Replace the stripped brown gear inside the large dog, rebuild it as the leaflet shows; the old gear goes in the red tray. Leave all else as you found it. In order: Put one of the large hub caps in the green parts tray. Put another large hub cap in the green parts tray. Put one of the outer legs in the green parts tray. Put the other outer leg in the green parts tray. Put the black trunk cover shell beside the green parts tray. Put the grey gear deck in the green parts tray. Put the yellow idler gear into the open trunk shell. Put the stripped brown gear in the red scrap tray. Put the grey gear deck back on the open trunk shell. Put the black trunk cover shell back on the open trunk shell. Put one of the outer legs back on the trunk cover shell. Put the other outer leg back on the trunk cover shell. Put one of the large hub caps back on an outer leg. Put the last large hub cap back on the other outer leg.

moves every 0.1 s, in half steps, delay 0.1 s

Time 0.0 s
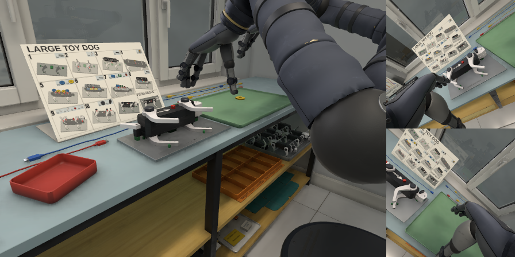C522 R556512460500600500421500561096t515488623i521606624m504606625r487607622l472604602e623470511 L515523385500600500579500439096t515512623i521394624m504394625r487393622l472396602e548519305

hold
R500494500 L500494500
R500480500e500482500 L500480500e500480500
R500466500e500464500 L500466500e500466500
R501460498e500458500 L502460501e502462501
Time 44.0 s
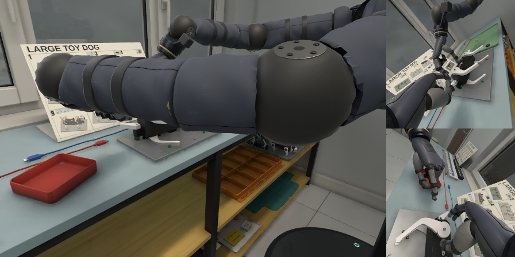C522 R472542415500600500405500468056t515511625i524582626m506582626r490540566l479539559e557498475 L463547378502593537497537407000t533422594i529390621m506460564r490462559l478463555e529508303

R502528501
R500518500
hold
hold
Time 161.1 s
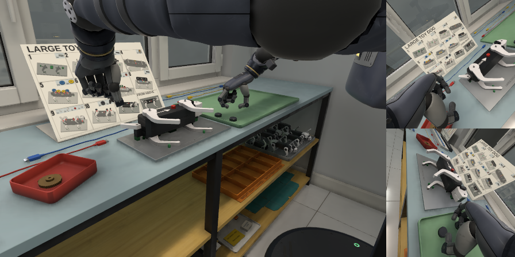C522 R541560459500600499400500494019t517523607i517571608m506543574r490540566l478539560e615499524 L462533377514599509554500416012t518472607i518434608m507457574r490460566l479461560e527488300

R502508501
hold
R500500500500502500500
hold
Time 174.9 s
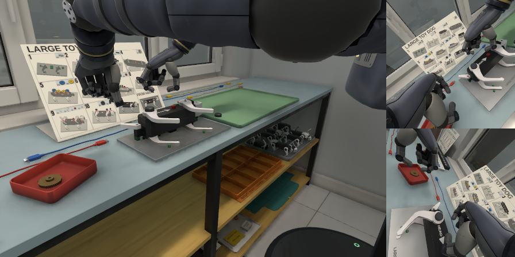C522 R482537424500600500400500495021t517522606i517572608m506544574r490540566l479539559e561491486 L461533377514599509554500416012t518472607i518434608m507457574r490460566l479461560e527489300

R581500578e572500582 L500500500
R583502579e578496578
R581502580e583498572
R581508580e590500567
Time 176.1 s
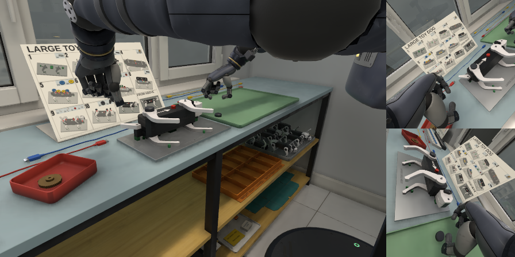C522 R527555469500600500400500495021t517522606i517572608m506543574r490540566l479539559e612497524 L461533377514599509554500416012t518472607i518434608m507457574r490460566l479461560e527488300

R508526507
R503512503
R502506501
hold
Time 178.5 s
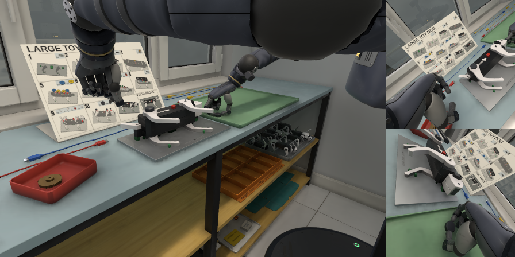C522 R528570471500600500400500495012t517527607i518566608m506544574r490541566l479539559e613501523 L461533377514599509554500416012t518472607i518434608m507457574r490460566l479461560e527488300

R502482501t501508497i501490497m500500497r500500497l501500497
R500466500m500500497r500500497
R500450500t501509496m500500497l501501498
R500450500m500500497r500500497l500500498
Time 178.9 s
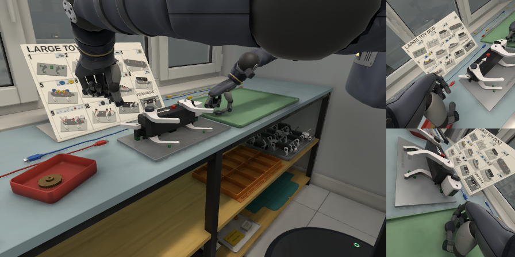C522 R528567471500600500400500495012t517527607i517565608m506544569r490540562l479539556e613500523 L461533377514599509554500416012t518472607i518434608m507457574r490460566l479461560e527488300

R500464500
R500480500m500500497r500500497l500500498
hold
Rm500500497r499501498l500501498
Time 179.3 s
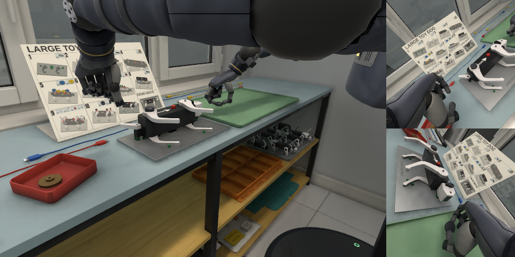C522 R528559471500600500400500495012t517527607i517565608m506544566r491540559l479539553e614497524 L461533377514599509554500416012t518472607i518434608m507457574r490460566l479461560e527488300

hold
hold
R494490495m500501499r500501499l500501499
R485476487
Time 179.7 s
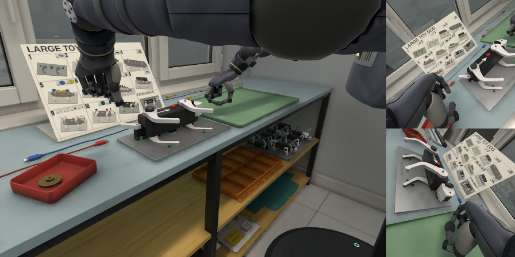C522 R528558471500600500400500495012t517527607i517565608m506544563r490541557l479541551e614497524 L461533377514599509554500416012t518472607i518434608m507457574r490460566l479461560e527488300

R468460473
R454450458r500502499
R439448445e419484475
R428452436
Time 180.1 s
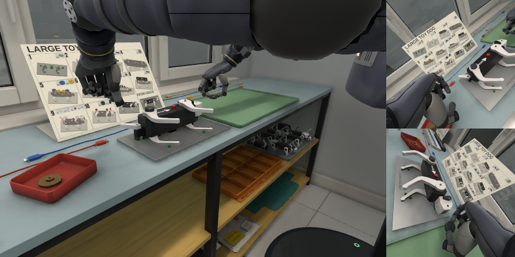C522 R520549464500600500400500495012t517527607i517565608m506545563r490543556l478541551e606496522 L461533377514599509554500416012t518472607i518434608m507457574r490460566l479461560e527488300

R422464431
R422478431
R433490440
R445496450
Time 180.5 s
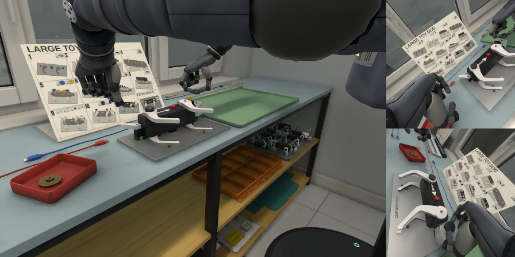C522 R504543449501600500400501495012t517528607i517565608m506545563r490543556l478541551e586494512 L461533377514599509554500416012t518472607i518434608m507457574r490460566l479461560e527488300

R465498467
R480498480
R491498492
R497500497
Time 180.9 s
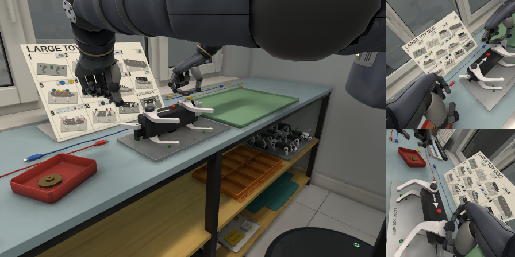C522 R497542443501600500400501495012t517528607i517565608m506545563r490543556l478541551e577495505 L461533377514599509554500416012t518472607i518434608m507457574r490460566l479461560e527488300

R498500499
hold
R500500500
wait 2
R502508501502498501500
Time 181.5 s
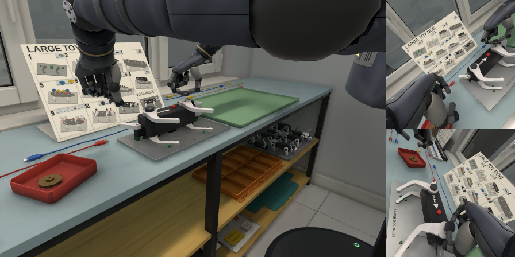C522 R497542442500600500400500495012t517528607i517565608m506545563r490543556l478541551e576495504 L461533377514599509554500416012t518472607i518434608m507457574r490460566l479461560e527488300

R501516498e502500501
R501520498
R500516500
R500514500
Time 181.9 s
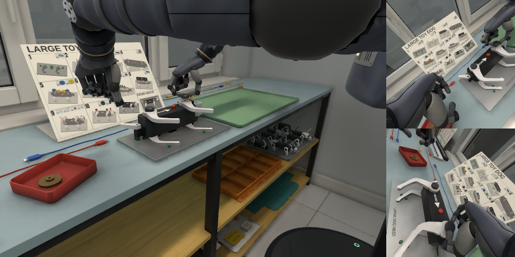C522 R497545442500600500400500494012t517528607i517565608m506545563r490543556l478541551e576495504 L461533377514599509554500416012t518472607i518434608m507457574r490460566l479461560e527488300

R500510500
R500508500
hold
hold
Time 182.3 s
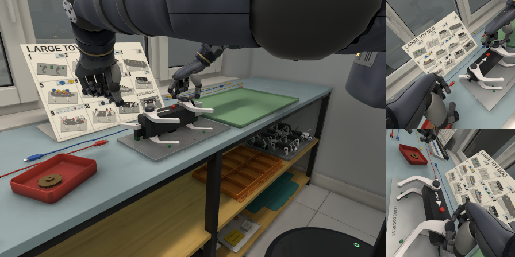C522 R497548442500600500400500494012t517528607i517565608m506545563r490543556l478541551e576497504 L461533377514599509554500416012t518472607i518434608m507457574r490460566l479461560e527488300

R500506500t501511495i502488494m500500501r500500501l500500501
R500510500t502519491i504481490
R502516501t503523488i505477486
R502522501
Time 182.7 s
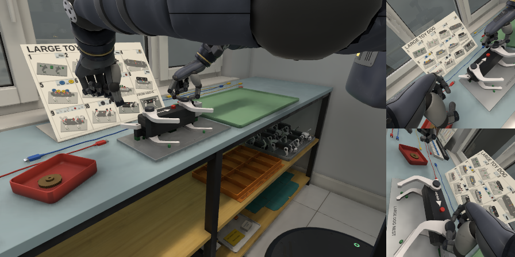C522 R497548442499600500400499494012t517528606i517565608m506545563r490543556l478541551e576497504 L462533377514599509554500416012t518472607i518434608m507457574r490460566l479461560e527488300

R502526501t503524488i505476486m500500499
R500530503t504524488r499500499
hold
hold
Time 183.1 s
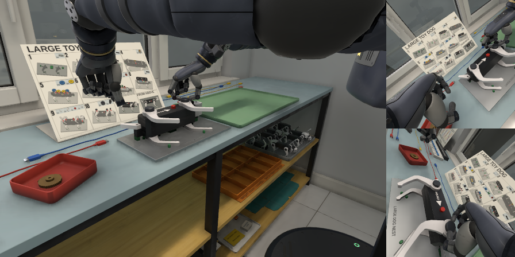C522 R497548442498600500400498494012t516528606i518565608m506545563r490543557l478541551e576498504 L462533377514599509554501416012t518472607i518434608m507457574r490460566l479461560e527488300

hold
R502522501
R502514501
R502506501
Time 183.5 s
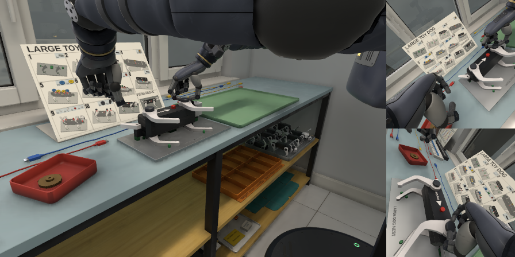C522 R497548442499600500400499494012t516528606i518565608m506545563r489543556l478541551e576498504 L462533377514599509554501416012t518472607i518434608m507457574r490460566l479461560e527488300

R502500501
R500498500
R502496501
hold
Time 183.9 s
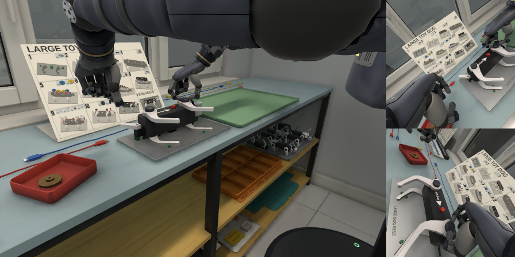C522 R497548442500600500400500494012t516528607i518564609m506545563r489543556l478541551e576497504 L461533377514599509554500416012t518472607i518434608m507457574r490460566l479461560e527488300

hold
L502500501
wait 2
R502500501
R502502501t503519491i504481489
Rt501507497i501493497
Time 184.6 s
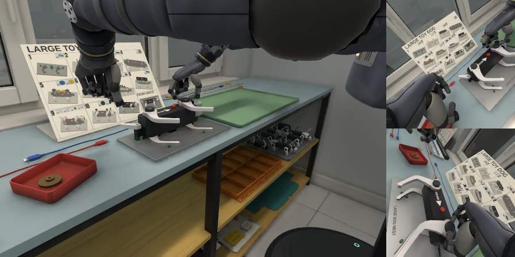C522 R497548442500600500400500494011t516528607i518564609m506545563r489543556l478541551e576497504 L461533377514599509554500416012t518472607i518434608m507457574r490460566l479461560e527488300

Rt500499500i501501500
R500502500t500498500i501502500 L498500499
Rt500496501i500503500
Rt499495501i499504500
Rt500494499i499507499m500499505r500498503l500500502
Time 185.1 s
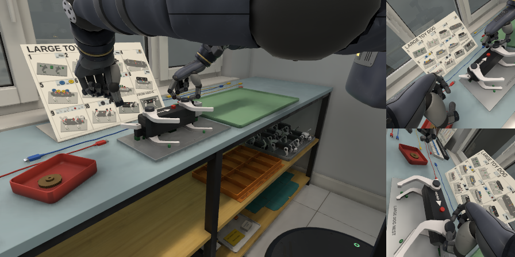C522 R497548443500600500400500494015t516526607i518566609m506545563r489543556l478541551e576497504 L461533377514599509554500416012t518472607i518434608m507457574r490460566l479461560e526488300

Rt501498499i499505499m500498507r500499503l501498505
Rt501500499i499502499m500499509r501498507l500499504
Rm500500506r500500504
R500498500i500499500m500501504r500500504l500500502
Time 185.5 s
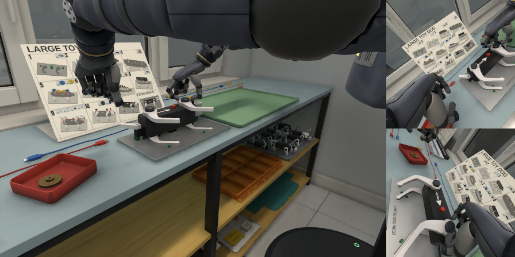C522 R497548443500600500400500494021t516521607i517572608m506543570r490541560l478540555e576497504 L461533377514599509554500416012t518472607i518434608m507457574r490460566l479461560e526488300

R500490500r500500502
R500476500r500500502l501500502
R503458500m500500501r500500502
R507444504t500497500i500504500l501500501e502466507
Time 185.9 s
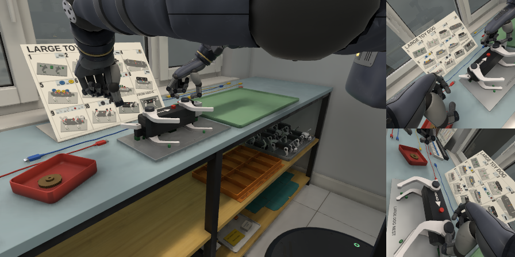C522 R497546443500600500400500494021t517522607i517572608m506544573r490541564l478540557e576496504 L461533377514599509554500416012t518472607i518434608m507457574r490460566l479461560e526488300

R524444512501502496500t498489506i498513508r500499501
R541452522504504493500t498489508i498511508l500499501
R559456532505506491500i499507506 L502498501
R571456540506508490500t499497503i500502502
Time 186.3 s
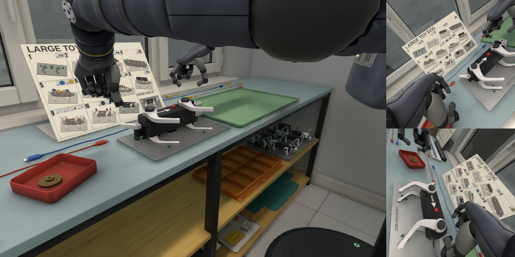C522 R502535445502600502400502496035t515513612i515582615m506544574r490540566l479540559e579490507 L461533377514599509554500416012t518472607i518434608m507457574r490460566l479461560e526489300

R576458544508508488500t499499502
R573460541506508490500t500499501
R561466534505506491500t501499500
R547472528505504491500
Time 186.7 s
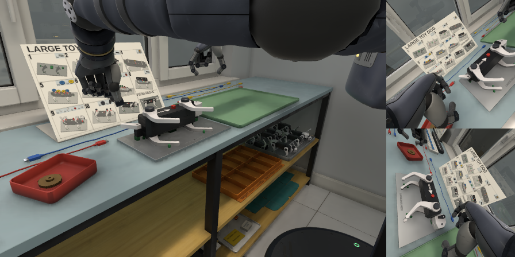C522 R518525454509599506400509502039t514510616i515584617m506544574r490540566l478539559e588484514 L461533377514599509554500416012t518472607i518434608m507457574r490460566l479461560e526488300

R531480519504502493500
R518490510501502496500
R509496505
hold
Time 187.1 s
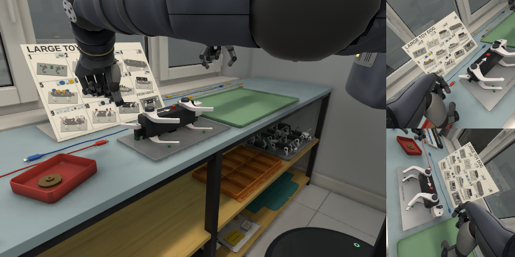C522 R525521459513599508401513505040t515509615i515584617m506544574r490540566l478539559e593482517 L461533377514599509554500416012t518472607i518434608m507457574r490460566l479461560e526488300

R502500501501500498500
hold
hold
hold
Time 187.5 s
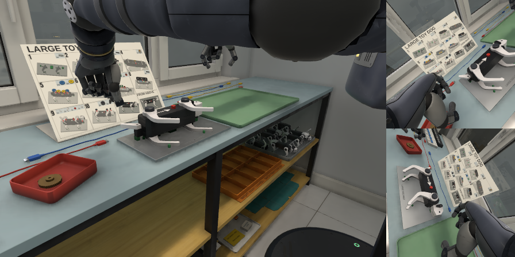C522 R526521459514599508401514505040t515509615i515584617m506544574r490540566l478539559e593481517 L461533377514599509554500416012t518472607i518434608m507457574r490460566l479461560e526488300

hold
hold
hold
hold
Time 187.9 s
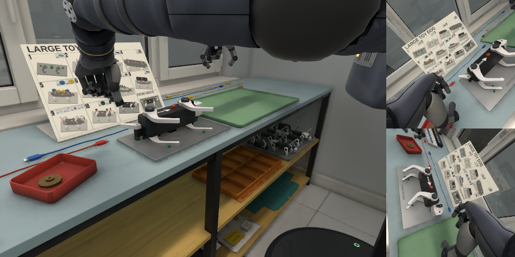C522 R526521459514599508401514505040t515509615i515584617m506544574r490540566l478539559e593481517 L461533377514599509554500416012t518472607i518434608m507457574r490460566l479461560e526488300

hold
hold
hold
hold
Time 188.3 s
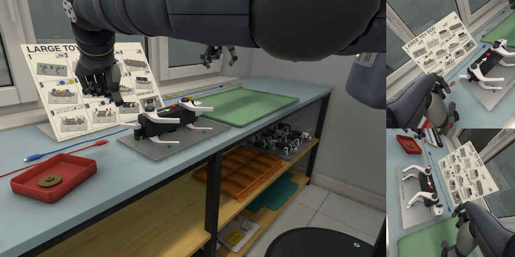C522 R526521459514599508401514505040t515509615i515584617m506544574r490540566l478539559e593481517 L461533377514599509554500416012t518472607i518434608m507457574r490460566l479461560e526488300

done
